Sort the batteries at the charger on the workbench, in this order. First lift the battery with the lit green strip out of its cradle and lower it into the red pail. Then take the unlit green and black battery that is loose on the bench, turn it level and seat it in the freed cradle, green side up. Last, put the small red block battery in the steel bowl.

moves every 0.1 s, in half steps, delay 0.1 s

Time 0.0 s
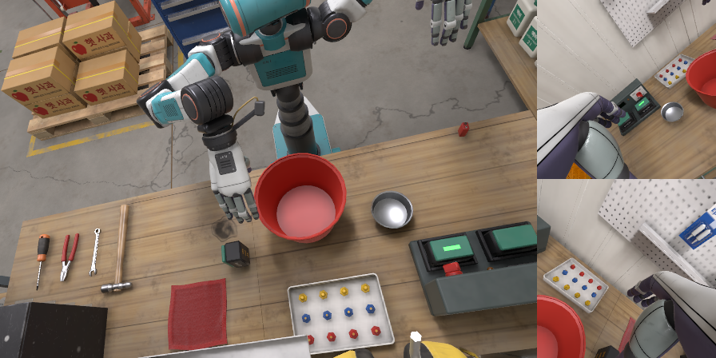C563 R454656311500600500513500401093t515490622i521603619m504605623r487605619l472601598e394652377 L555635390500600500487500599093t515510622i521397619m504395623r487394619l472398598e575632479

hold
Lt500502500i500498499m500499500
Lt500509498i500490495m500494497r500497499l500499500
Lt498518493i500480488m500485491r500491495l499494496
Lt500522487i500476483m500479486r500480487l499489492
Lt502518485i500484486m500481485r500480485l498484485
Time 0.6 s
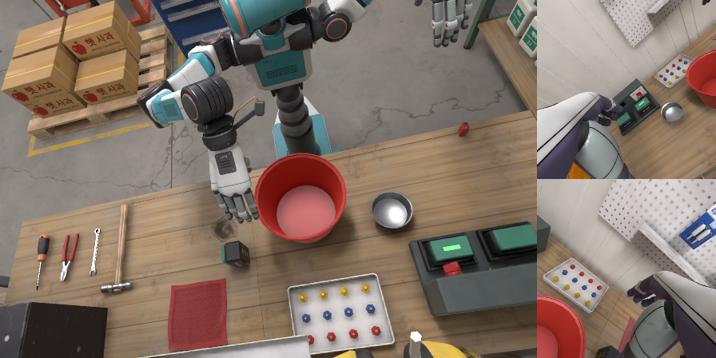C563 R454656311500600500513500401093t515490622i521603619m504605623r487605619l472601598e394652377 L555635390500600500487500599093t514523618i521382612m504385617r487388616l471395596e575632479

Lt500509490m500490490r500485488l498485485
Lt500504495i500498496m500494493r500495494
Lt499501498r500495495
Lt500500499i500500499m500499499r500498498l499498497
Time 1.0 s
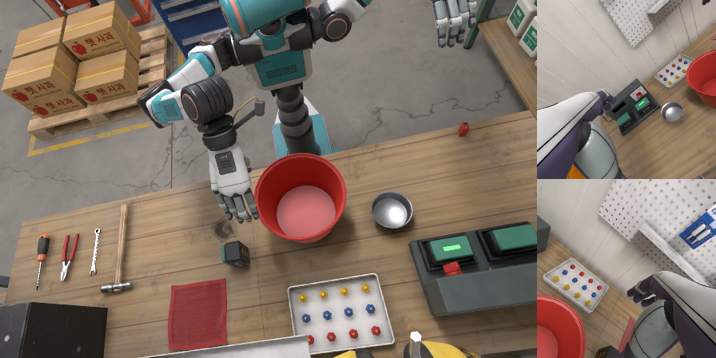C563 R454656311500600500513500401093t515490622i521603619m504605623r487605619l472601598e394652377 L555635390500600500487500599093t515537606i521370600m504369604r487371603l469379580e575632479

L504512500499496502500
L513532499497490501500m500499500r500501501l500500501
L522552498497484503500t500497502i500503503m500503503r500505504l502504505
R501498503 L529568497494480504500t500493504i500507506m500506506r500508507l503506508
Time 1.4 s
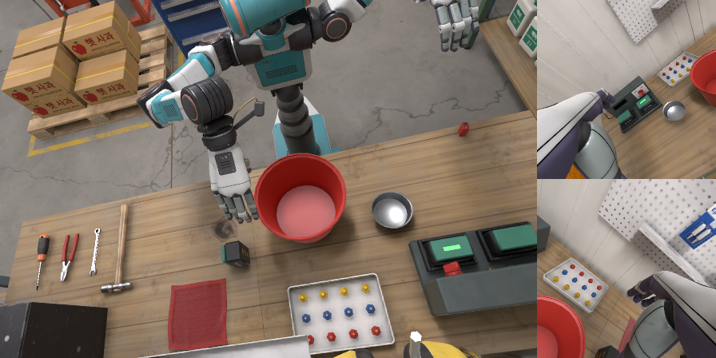C563 R454656311500600500513500401093t515490622i521603619m504605623r487605619l472601598e394652376 L557640390499600499482501598093t515536606i521370600m504368603r487369601l468378579e577634480

L535582494494476504500t500492508i500510509m500510509r500510508l503508509
L538590496494472504500t500489508i500511509m500511509r500511508l502509509
L539594494493472506500t500488507i500511508m500511508r500506504l501504504
L539594494493472506500t500495503i500505504m500506504r500504503l500504504
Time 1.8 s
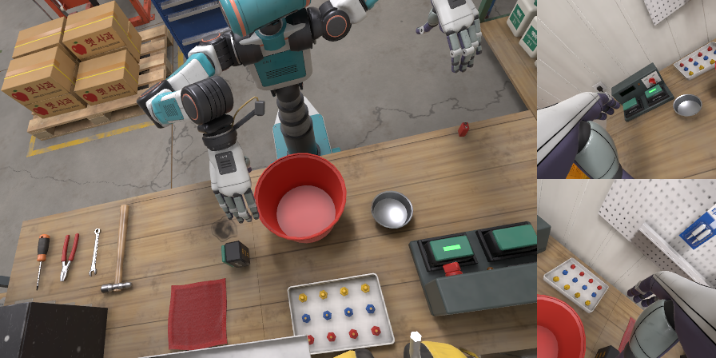C563 R454656311500600500513500401093t515490622i521603619m504605623r487605619l472601598e394652377 L565658388496600493463505593093t515526614i521382610m504380614r487381611l472388590e585647482

L534584496494474504500i500504503m500505503r500503503
L527566498495480502500t500501499r500503503
L522556498496482500500t500499499
L524558494497482503500t500497501e511550500
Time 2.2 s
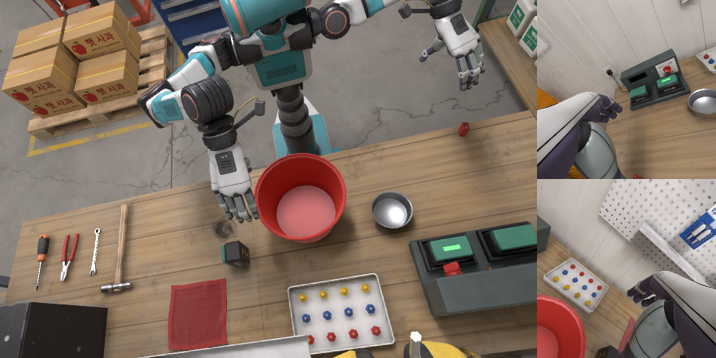C563 R454656311500600500513500401093t515490622i521603619m504605623r487605619l472601598e394652377 L572675387494599488447507585093t515521616i521387614m504386618r487385614l471390593e592666481

L526570489496478505500t500496501i500503501m500501500e495504528
L527576481494472504500t500501499i500501500m500499500e493490528
L520570465494470504500t500501500i500499500r500500499l500499499
L510558448493470506500t500500501m500499500r500501500l500500499
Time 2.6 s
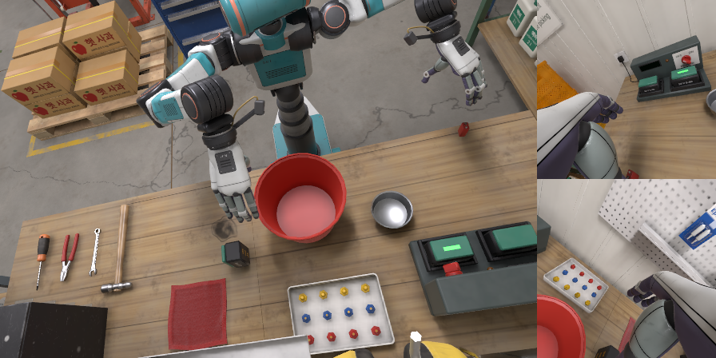C563 R454656311500600500513500401093t515490622i521603619m504605623r487605619l472601598e394652377 L577690383494598482432509573093t515519617i521389614m504386618r487386615l471391593e593671484

L502542436491470505500t500499501i500499500l501500500e522610386
L494530433492472503500l500501500e508624366
L487526424494472504500e490604363
L483522412493470506500e473578362
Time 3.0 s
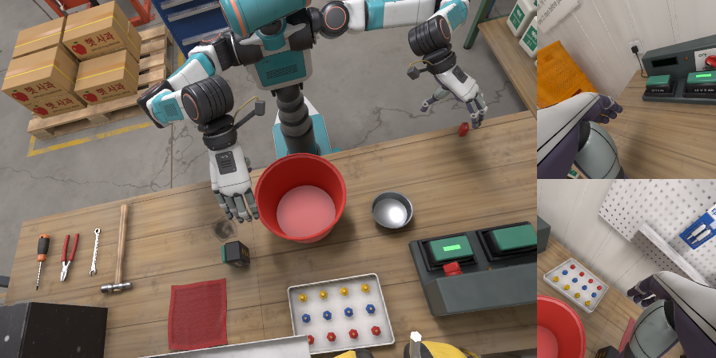C563 R454656311500600500513500401093t515490622i521603619m504605623r487605619l472601598e394652377 L577699368494597476418509556093t515519618i521388614m504386618r487386615l472391593e596690463

L482524405491466505500l500500501e460562368
L483526403491466505500l501501501e454544383
L483526403491466505500l500500501e450530394
L482524405491466505500l500499500
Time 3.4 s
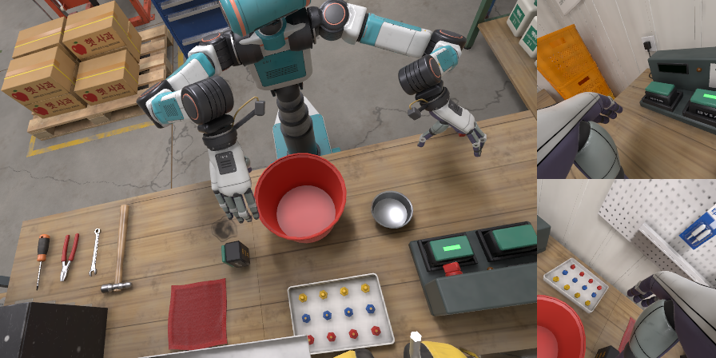C563 R454656311500600500513500401093t515490622i521603619m504605623r487605619l472601598e394652377 L574705347496595469406507533093t515519618i521388614m504386618r487386615l472392593e588704434

L482524405491468505500
L484526403491468505500
L489528403492470503500
L492530402492474503500
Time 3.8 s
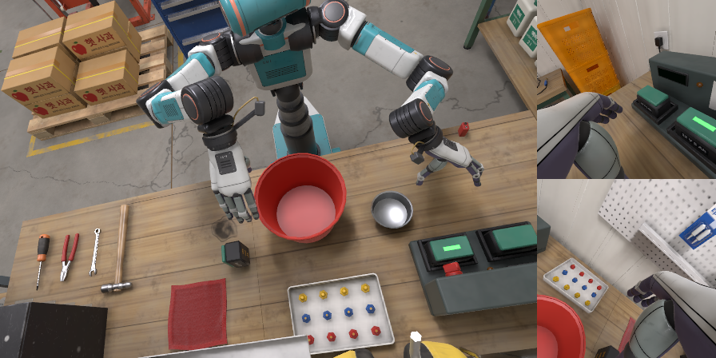C563 R454656311500600500513500401093t515490622i521603619m504605623r487605619l472601598e394652377 L570710326500593463400504509093t515519618i521388614m504386618r487386615l472391593e575708414

L495530403492478503500e437490436
L499532405492482503500e436482440
L502528415495486502500e437478447
L501524427495488502500
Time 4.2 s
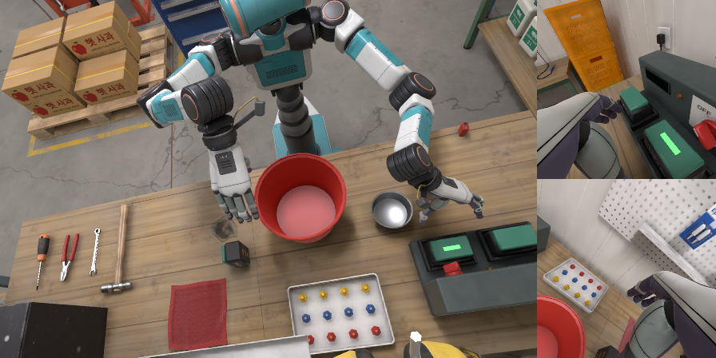C563 R454656311500600500513500401093t515490622i521603619m504605623r487605619l472601598e394652377 L569717305504591460400501493093t515519618i521388614m504386618r487386615l472391593e560706399

L502518445496492500500
L501512464497494501500
L503506482
L503502493
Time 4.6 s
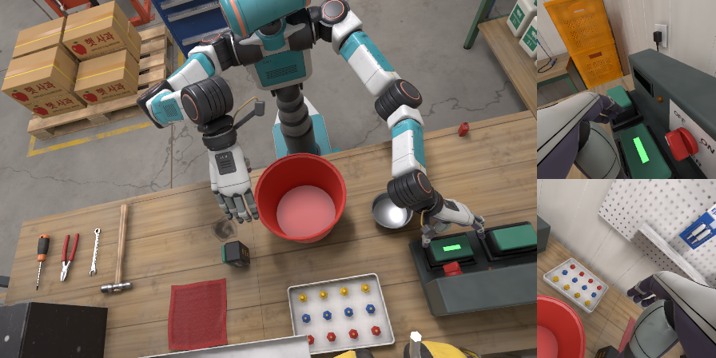C563 R454656311500600500513500401093t515490622i521603619m504605623r487605619l472601598e394652377 L569721294505591459401500487093t515519618i521388614m504386618r487386615l472391593e549701390

hold
hold
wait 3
L501498503
hold
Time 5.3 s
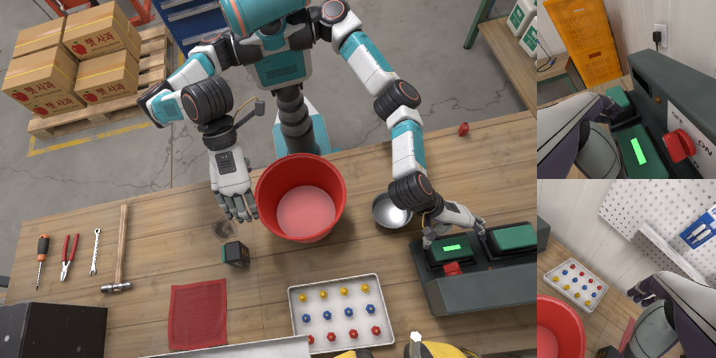C563 R454656311500600500513500401093t515490622i521603619m504605623r487605619l472601598e394652377 L569721293505591458401500487093t515519618i521388614m504386618r487386615l472391593e548701390

L499498502
hold
hold
L501510498
L501522496
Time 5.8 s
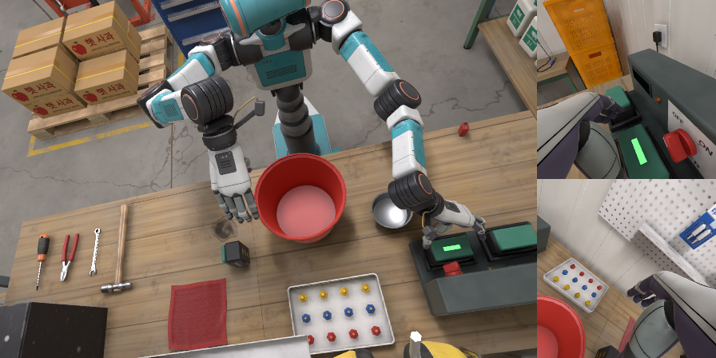C563 R454656311500600500513500401093t515490622i521603619m504605623r487605619l472601598e394652377 L569721293505591458401500487093t515519618i521388614m504386618r487386615l472391593e548701390

L502530494
L500532494
L500534494
L500532494t500498501i500503502m500502501r500501501l500501501
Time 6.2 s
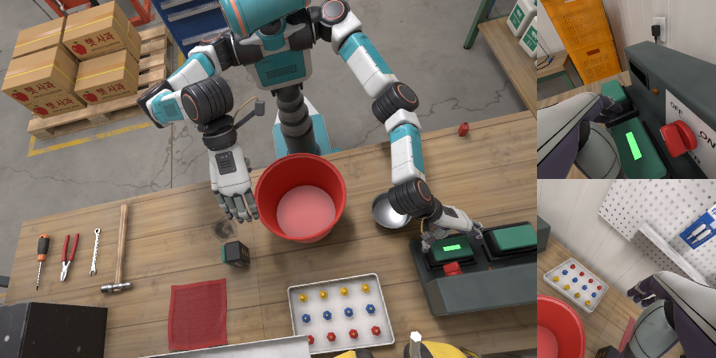C563 R454656311500600500513500401093t515490622i521603619m504605623r487605619l472601598e394652377 L570728292505591458401500487093t515519618i521388614m504386618r487386615l472391593e547703390

L501526496t500495502i500505503m500505503r500504503l500504503
L501518498t500490503i500506502m500503501
L500510500t501500500i500502501m500501500r500502501l500501500
L500506500t500499500i500501500m500499500r500501500l500501501
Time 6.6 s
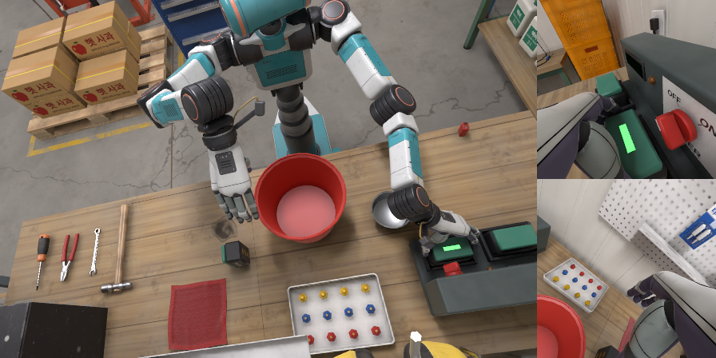C563 R454656311500600500513500401093t515490622i521603619m504605623r487605619l472601598e394652377 L570734291505591458401500487093t515512620i521393617m504390620r488390617l472394595e545705389

Lt500491502i500507503m500504502
Lt501475504i500514504m500509503
Lt501473503i500515504m500510502r500506502l500505503
Lt502464501i499520504m500510501l500505503
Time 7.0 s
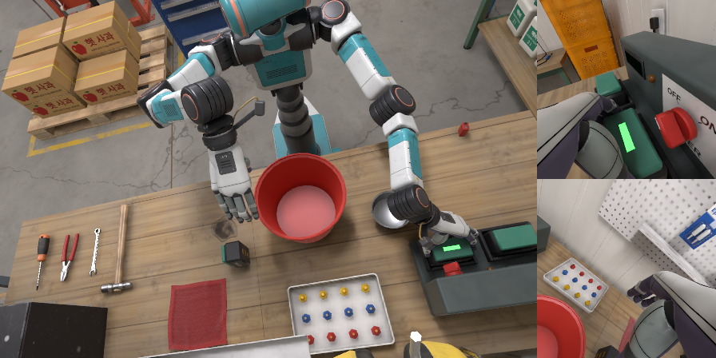C563 R454656311500600500513500401093t515490622i521603619m504605623r487605619l472601598e394652377 L570734291505591458401500487093t515508621i521396618m504395622r488391617l472395596e545706389

Li499521504r500504501
Lt501460499i499525505m500511502r500502501l500503502
Lt500460499i499526505m500511503r501501500l500504502
hold
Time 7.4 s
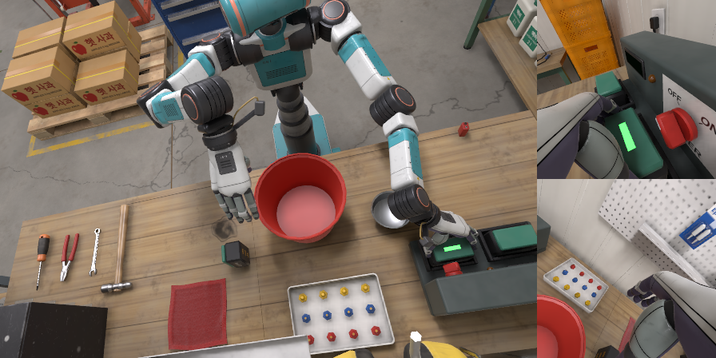C563 R454656311500600500513500401093t515490622i521603619m504605623r487605619l472601598e394652377 L570734291505591458401500487093t516507622i521396618m504397622r487393618l471400599e545706389

hold
L497494501t500459499i499525505r500510503
L499484504
L500470506
L499458513m501507501r501504501
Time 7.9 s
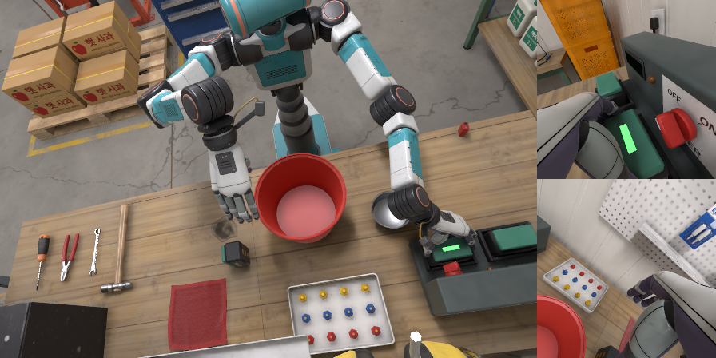C563 R454656311500600500513500401093t515490622i521603619m504605623r487605619l472601598e394652377 L570733291505591459401500487093t515509622i521397619m503399624r487397619l472403601e545705389

L496450522
L495446530
L496448533e531492514
L496456533e529492514
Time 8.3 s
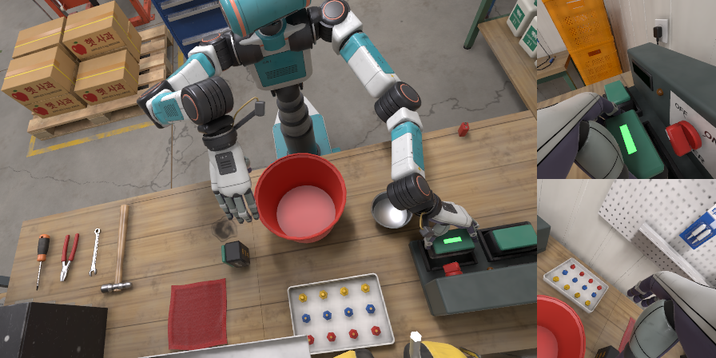C563 R454656311500600500513500401093t515490622i521603619m504605623r487605619l472601598e394652377 L569724295506591458401500487093t514509622i521397619m504399624r487396619l472403601e549704391

L499466525
L498476516
L498486510
L499494504
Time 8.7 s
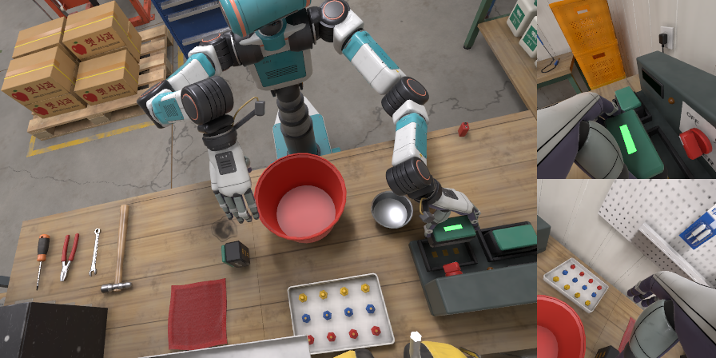C563 R454656311500600500513500401093t515490622i521603619m504605623r487605619l472601598e394652377 L569717301505591458401500487093t514509622i521397619m504399624r487396619l472403601e554703394

hold
hold
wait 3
L497494501
hold
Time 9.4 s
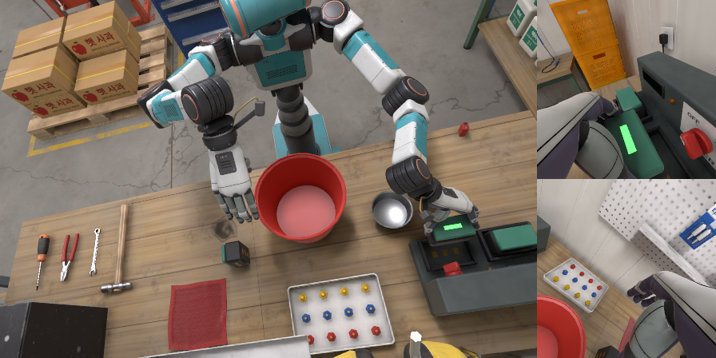C563 R454656311500600500513500401093t515490622i521603619m504605623r487605619l472601598e394652377 L569717301505591458401500487093t514509622i521397619m504399624r487396619l472403601e554703394

Lt503458498r500505501
hold
hold
L484484509500508500500
L465472512500516500500
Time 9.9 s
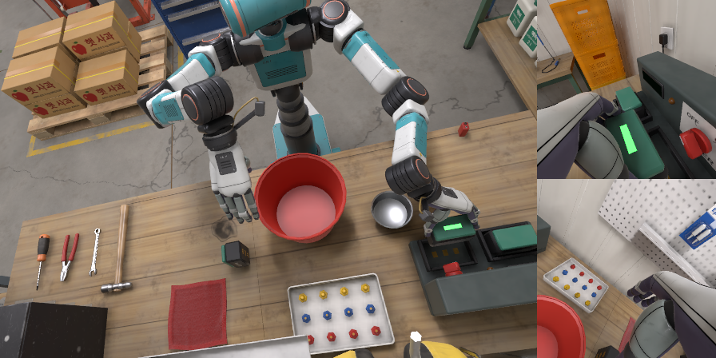C563 R454656311500600500513500401093t515490622i521603619m504605623r487605619l472601598e394652377 L568716301505591458401500487093t515509622i521397619m504399624r487397619l472403601e554703393

L450462517500522500500
L439456519503528499500
L431450522503532499500
L426446524504536501500e507486503
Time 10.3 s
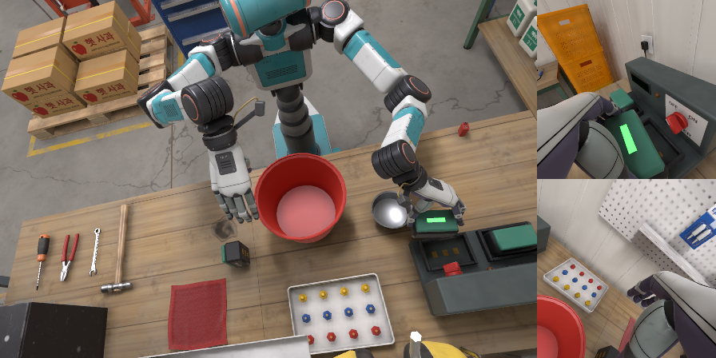C563 R454656311500600500513500401093t515490622i521603619m504605623r487605619l472601598e394652377 L556709304498591459400501506093t515509622i521397619m504399624r487397619l472403601e556704395

L424444524504536501500e503482499
L422444523502536501500e496482494
L420446522502536501500e491480490
L423444521502536501500
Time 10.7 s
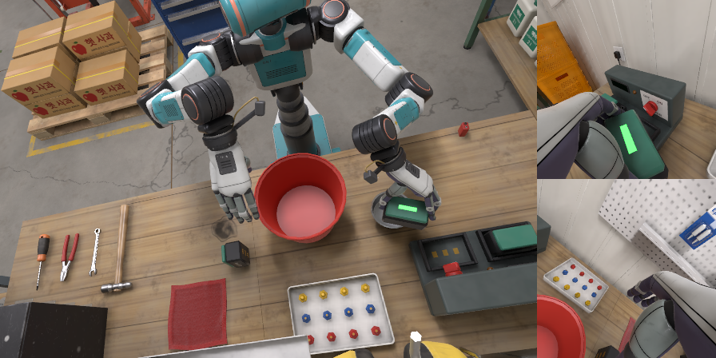C563 R454656311500600500513500401093t515490622i521603619m504605623r487605619l472601598e394652377 L539698309487592463406500533093t515509622i521397619m504399624r487397619l472403601e556701394

L422448523502536501500
L422458523504536500500e489472489
L418470523504538500500e503462497
L417480525502536501500e512454503
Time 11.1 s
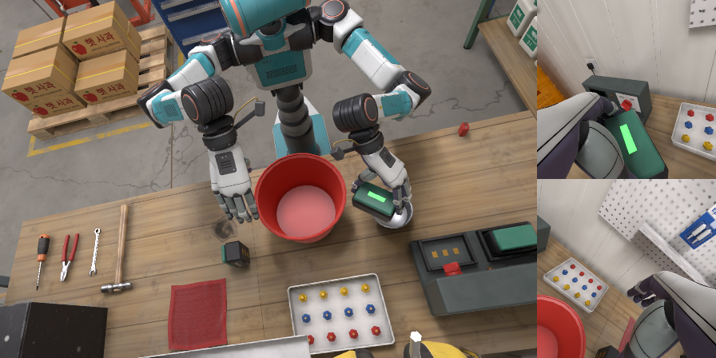C563 R454656311500600500513500401093t515490622i521603619m504605623r487605619l472601598e394652377 L521688314478593470418499557093t515509622i521397619m504399624r487397619l472403601e554696392

L414492526502536501500e511456504
L412502526502536501500t501458498i498525504m501507500r501505501e504470501
L411508525504536501500e490490494
L409510524504536501500e479504487
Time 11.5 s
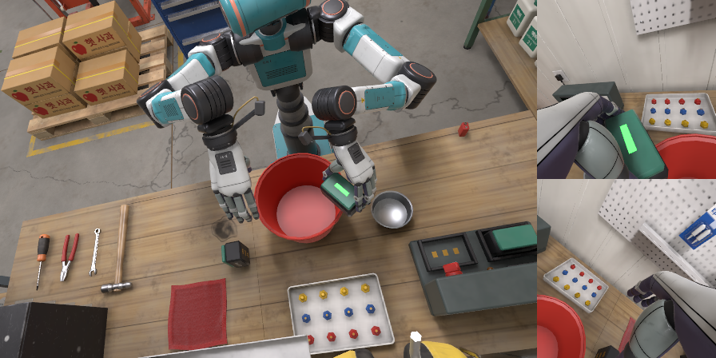C563 R454656311500600500513500401093t515490622i521603619m504605623r487605619l472601598e394652377 L502688320471593478437499578093t515509622i521397619m504399623r487397619l472403601e555688392

L409510524502536501500e474508485
L412508526502534501500t500459498m502508501r501506502
L425506522502530501500
L437504518502526501500
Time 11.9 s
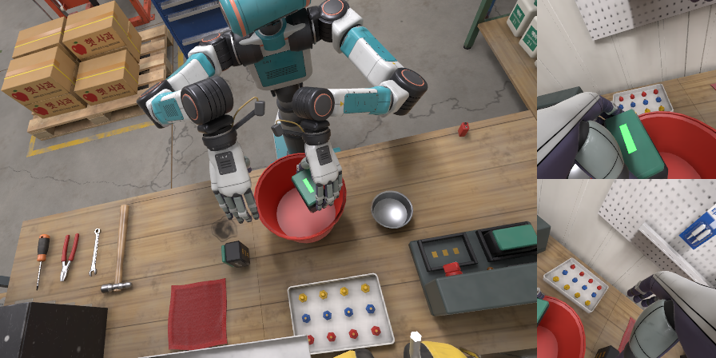C563 R454656311500600500513500401093t515490622i521603619m504605623r487605619l472601598e394652377 L482690325467594488459497591093t515508622i521397619m504399623r487397619l472403601e550689389

L454502512502518501500
L473498509500512500500
L487498506
hold
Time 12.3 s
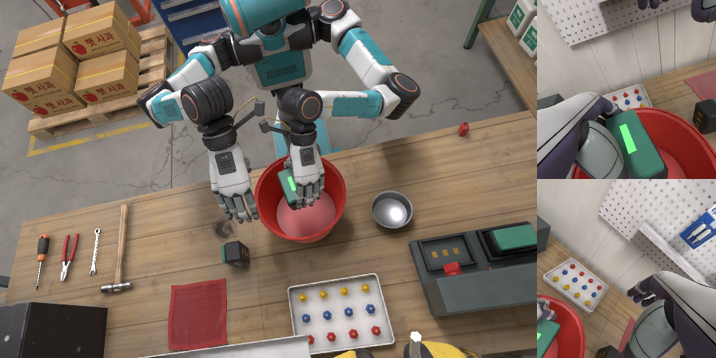C563 R454656311500600500513500401093t515490622i521603619m504605623r487605619l472601598e394652377 L473692327466594493471496596093t515508622i521397619m504399623r487396619l472403601e545690387

hold
hold
L501518503
L501542503
L502564501
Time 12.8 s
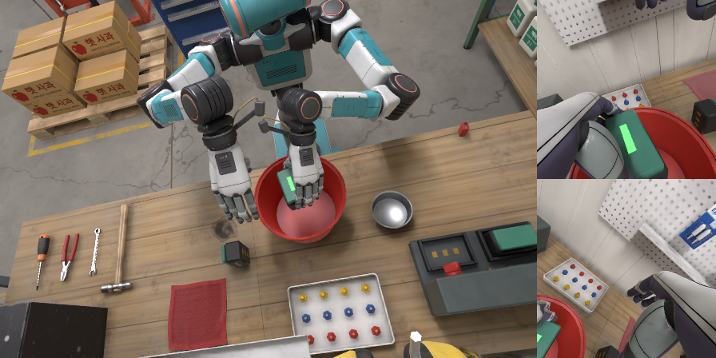C563 R454656311500600500513500401093t515490622i521603619m504605623r487605619l472601598e394652377 L473693328465594493471496596093t515508622i521397619m504399623r487396619l472403601e545692387

L502576501
R499498502 L501590503e519552518
L501596503e520552521
L501594503e515552521
